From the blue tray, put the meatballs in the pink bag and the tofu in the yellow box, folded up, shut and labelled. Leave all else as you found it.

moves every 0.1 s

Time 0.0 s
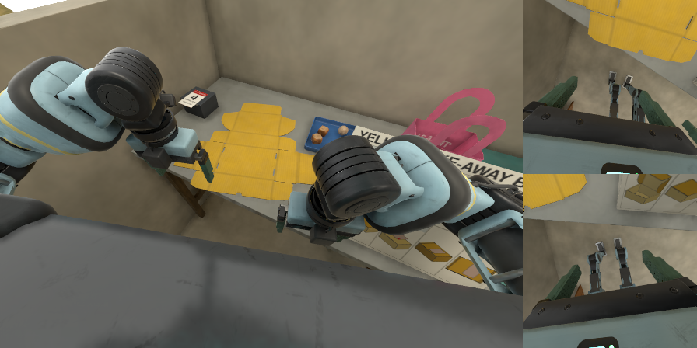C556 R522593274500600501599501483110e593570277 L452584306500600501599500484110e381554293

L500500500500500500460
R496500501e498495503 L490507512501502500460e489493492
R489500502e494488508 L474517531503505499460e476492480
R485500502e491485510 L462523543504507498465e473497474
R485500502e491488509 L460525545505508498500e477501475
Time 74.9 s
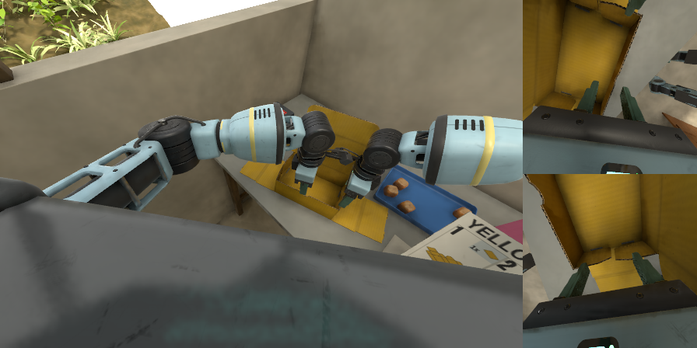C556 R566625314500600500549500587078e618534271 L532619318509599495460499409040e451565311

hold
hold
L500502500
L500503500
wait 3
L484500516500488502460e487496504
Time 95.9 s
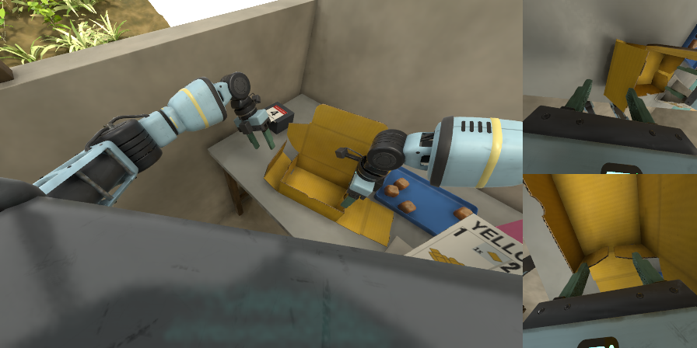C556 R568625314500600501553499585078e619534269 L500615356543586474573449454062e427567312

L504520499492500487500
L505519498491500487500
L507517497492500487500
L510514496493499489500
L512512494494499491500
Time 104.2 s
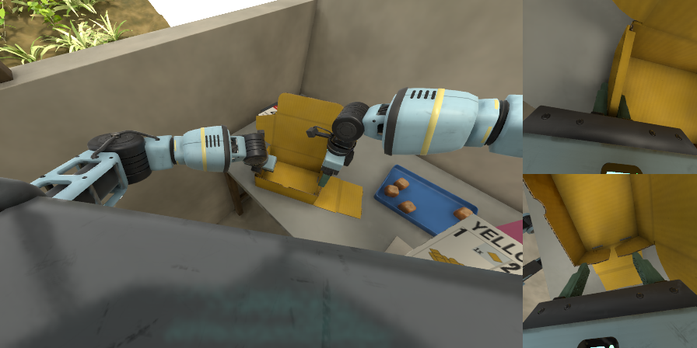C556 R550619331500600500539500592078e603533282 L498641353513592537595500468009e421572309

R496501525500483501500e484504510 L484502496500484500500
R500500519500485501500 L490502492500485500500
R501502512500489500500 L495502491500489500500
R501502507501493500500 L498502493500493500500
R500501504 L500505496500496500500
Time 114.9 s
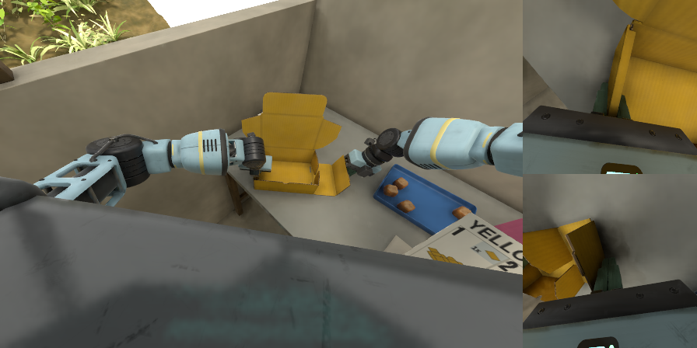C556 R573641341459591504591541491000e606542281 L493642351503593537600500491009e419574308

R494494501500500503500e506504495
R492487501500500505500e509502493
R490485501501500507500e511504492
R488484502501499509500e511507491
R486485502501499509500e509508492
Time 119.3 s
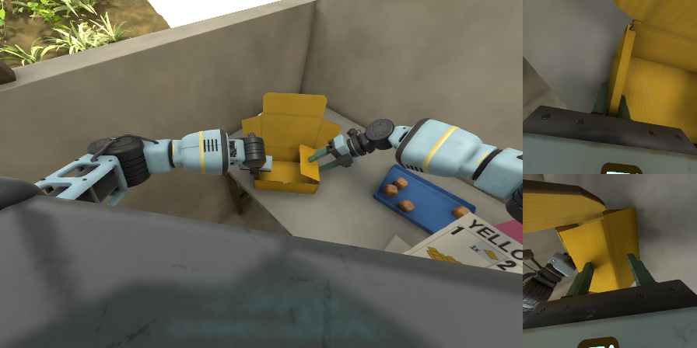C555 R546624344431573507572569493062e611556276 L493642352503593537600500491009e420574309

R493506501
R498503501
hold
hold
R501504501499499493490e495489507
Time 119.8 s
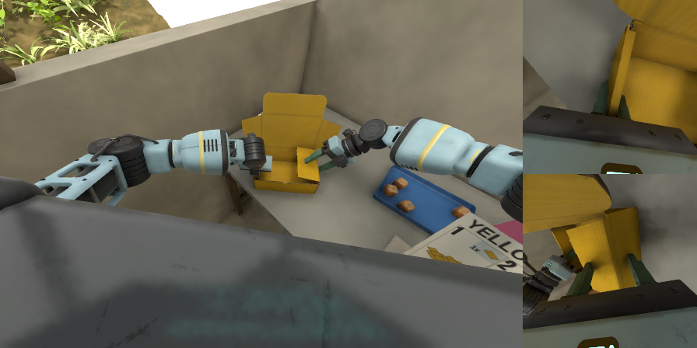C556 R544626344434575506575566493062e610555277 L493642351503593537600500491009e420574309

R501507500498499487500e490481512
R499506501498500485500
R498507501498500483500
R498509501498500481500
R499511501499500481500
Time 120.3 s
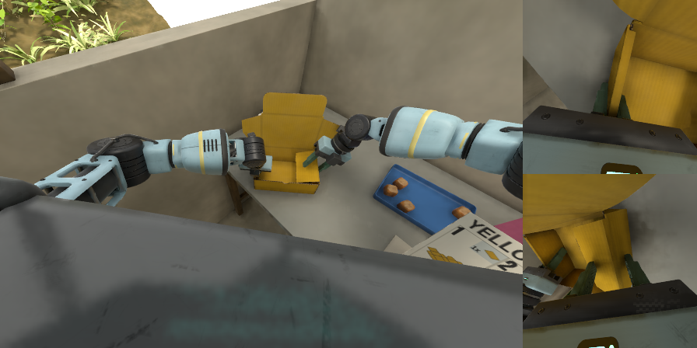C555 R543629344459591503591541491052e602545284 L493642351503593538600500491009e420574309

R499513501499499481500
R500514501498499482500
R500514502498500483500e472499513
R500515502499500484500e475506510
R500510501499500490500e485506505
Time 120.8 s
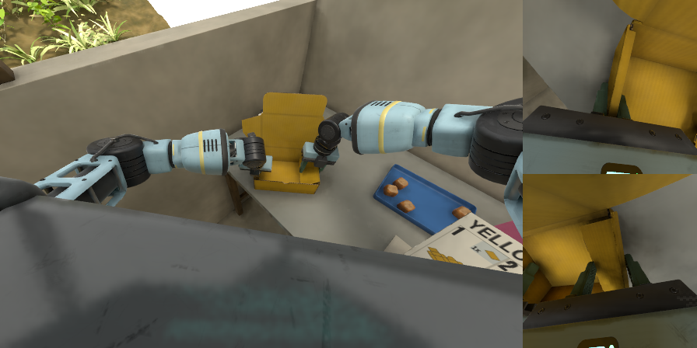C556 R543635344488599501599512491052e588542291 L493642351503593538600501491009e420574309

hold
hold
hold
hold
R505505503506500496490e504501499
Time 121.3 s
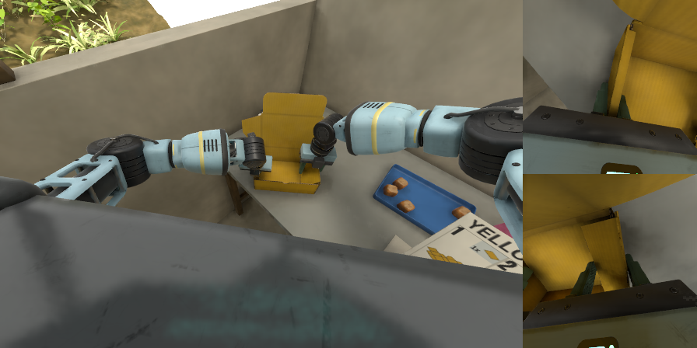C556 R543637344494600501599506491052e586543291 L493642351503593538600500491009e420574309

R509509505513500492490e508502497
R509508506517501493484e512502495
R506506507518501496500e514503494
R505506507518500498500e514507494
R503505507517500498500e512510494
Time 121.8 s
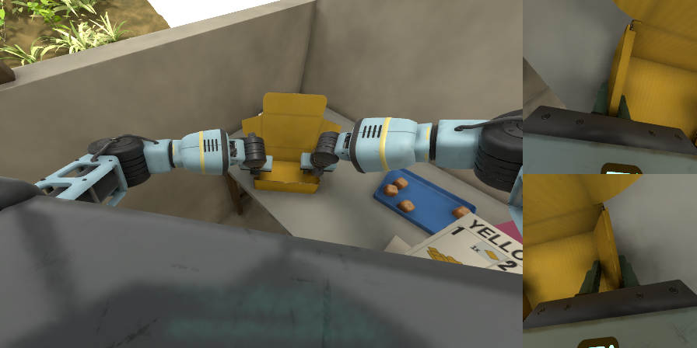C555 R546639347503594533600500491032e593544289 L493642351503593537600500491009e420574309

R502504505510500499500e507508496
hold
hold
R506502502500500499490
R510502501500500499490
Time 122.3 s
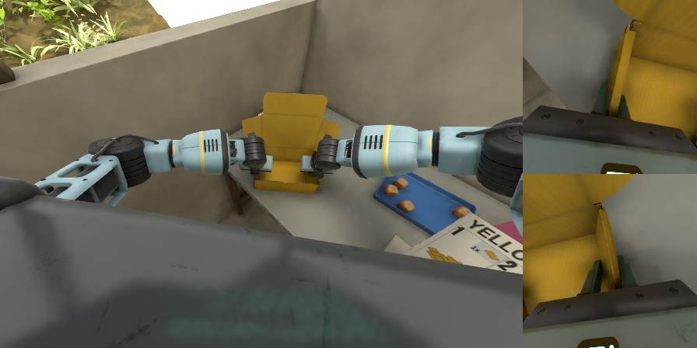C556 R547640348504592539600500491024e595546288 L493642351503593537600500491009e420574309

R510501501500500500490 L501509500501501500500
R509501501500500500490
R507501501500501499490
hold
R503501501500500499497
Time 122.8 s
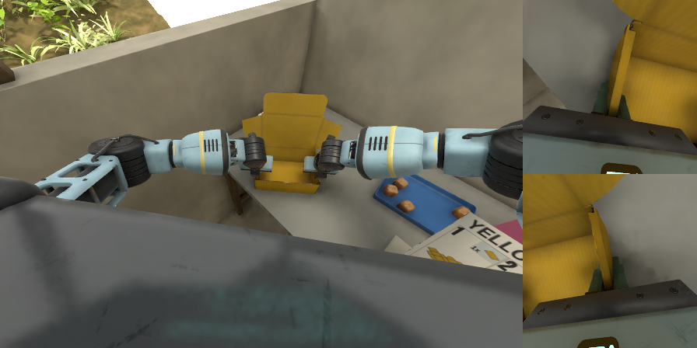C556 R549640347503592539600500491010e597546287 L493642351503593537600500491009e420574309

hold
hold
hold
R502501502499500499497
hold
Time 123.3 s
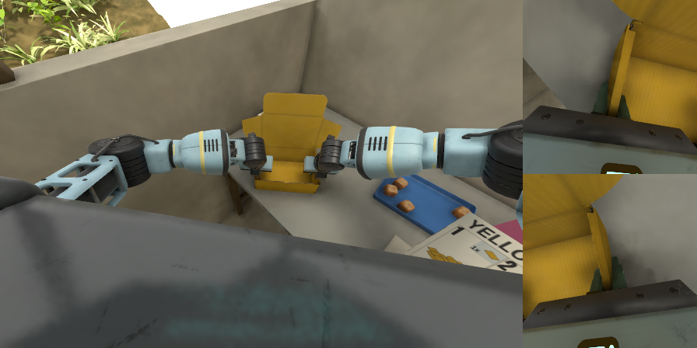C556 R549640347504592539600500491009e597546287 L493642351503593538600500491009e420574309

hold
hold
R501506501
R501512501
R501516501
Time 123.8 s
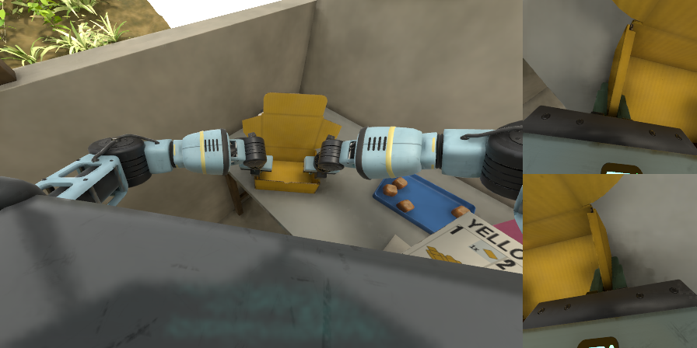C555 R549641348504592539600500491009e597547287 L493642352503593538600500491009e420575309

R501521501
R501524501
R501525500
hold
hold
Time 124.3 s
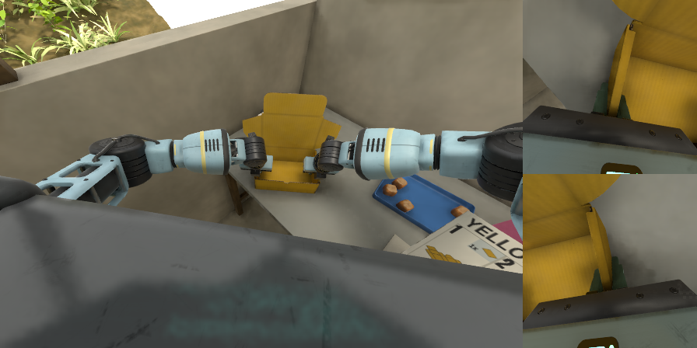C555 R549641349504592540600500491009e596548288 L493642352503593538600500491009e421575310

hold
R501523500499500500500
hold
hold
hold
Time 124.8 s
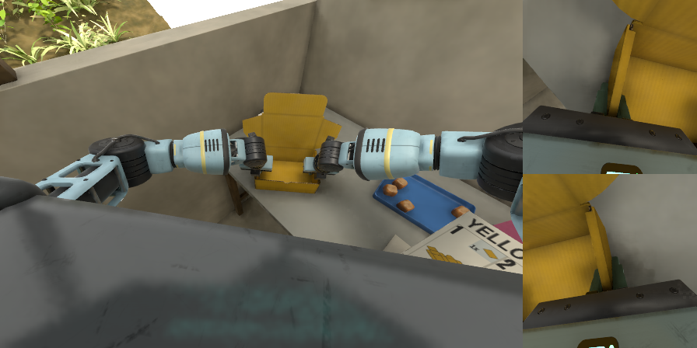C555 R549642348504592539600500491009e596548287 L494642352503593538600500491009e421575309

hold
hold
R500518500
R501516500
R500518500
R500521500
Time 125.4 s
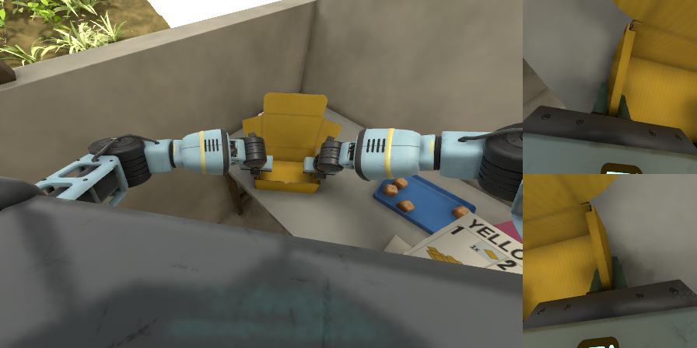C555 R549642348504592539600500491009e596548287 L493642352503593538600500491009e420575309

R501522500
hold
R501522500
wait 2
R501522500499500500504
R500522500
hold
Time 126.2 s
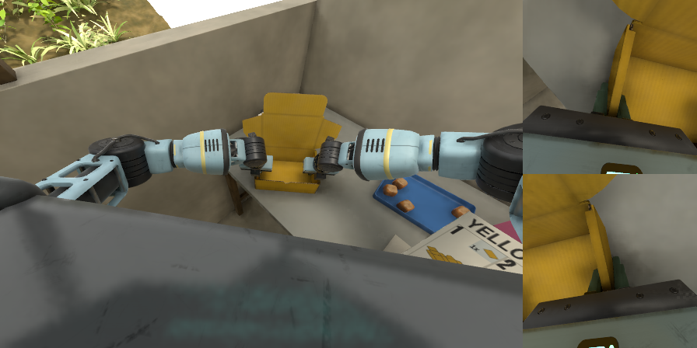C555 R549642348503592538600500491013e596549287 L493642352503593538600500491009e420575309

R501521501501500499497
hold
hold
hold
hold
R501511502e496504502 L500506500
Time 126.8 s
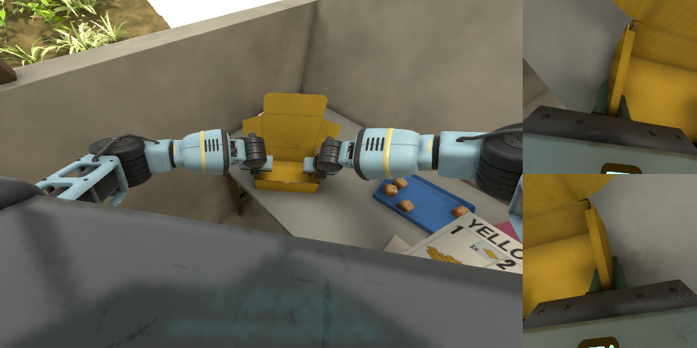C555 R549642348503593537600500491011e596549287 L493642352503593538600500491009e420575309

R501504501e499498501 L500503499
R504502497 L503503495
R508503491 L507503489
R513504483 L513503481
R516505479501500500500e521505486 L516503477
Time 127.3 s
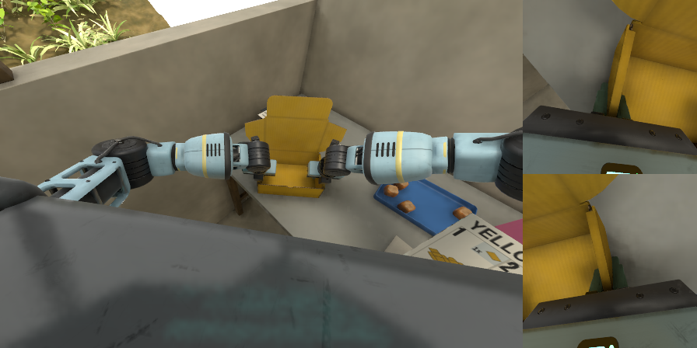C556 R553641342504592539600500491010e600546284 L497642345503593538600500491009e421575308

R517505477e524509483 L517503476
R517505478e522507484 L516503477
R514505481 L513503480
R511505486 L510503486
R506505492 L506503492
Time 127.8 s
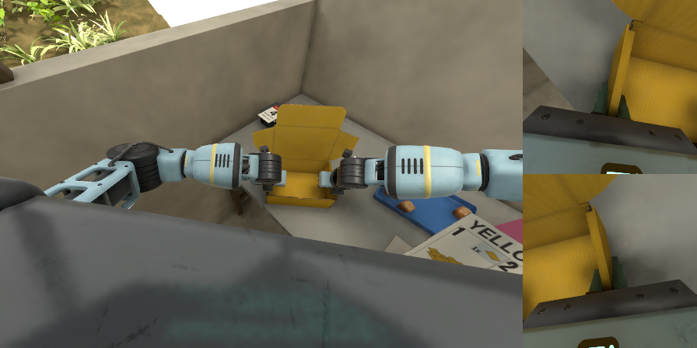C556 R559641332503592539600500491010e611547277 L504642336503593538600500491009e427578307

R503505497
hold
hold
R501505499500501499514 L501503499501501500515
hold
R501505499499500500500
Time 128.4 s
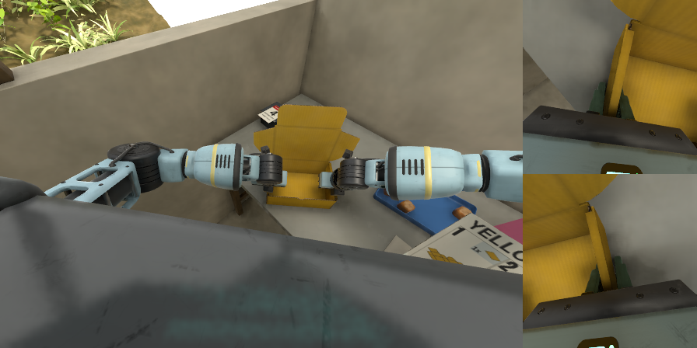C556 R560641332504592539600499491024e611548277 L504642336503593538600500491024e427578307

hold
R501500499 L500499499
R501492500 L500491499
R500481500498500500500 L500480499499500500500e497488505
R499471498494500500500 L500471498495500500500e498483507
